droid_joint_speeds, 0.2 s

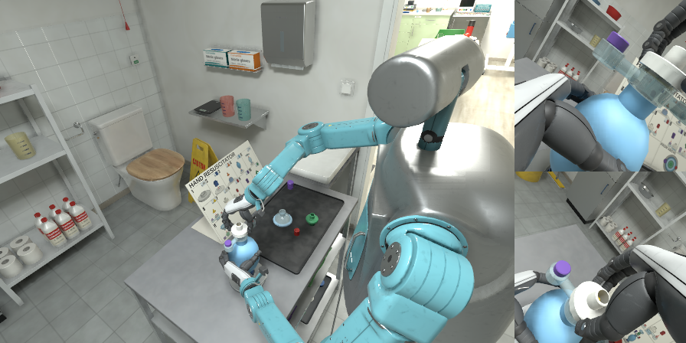R joints 73 18 -86 100 36 -84 81, 486 -13 263, -2 2 -100, 100 5 -2, 49, tips 15 13 125, 24 78 126, 6 77 125. L joints 21 20 -54 73 24 11 89, 484 -5 155, 18 -97 -18, -98 -18 0, 96, tips 16 12 123, 21 -98 125, 5 -102 125. Torso joints 422. Base. Camera 147 556 936, 34 -75 -57, -93 -37 -7

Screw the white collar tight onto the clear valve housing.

[-0.15, -0.76, 0.19, -0.73, -0.13, -1.39, 1.59, 0.64, 0.000, 0.000, 0.000, 0.000, 0.000, 0.000, 0.000, 0.000, 0.000, 0.00, -0.01, -0.01, -0.03, 0.00, 0.02, 0.00, 0.15, 0.000, 0.000, 0.000, 0.000, 0.000, 0.000, 0.000, 0.000, 0.000, 0.005, 0.000, 0.000, 0.00]
